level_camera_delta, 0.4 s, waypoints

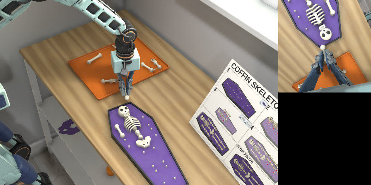R -45 1048 1048, -1 100 1, -97 -1 -25, 8. Base. Camera 1930, 0 71 70, 100 -1 0

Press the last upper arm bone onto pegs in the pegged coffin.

R566507411499476499492 B500500500
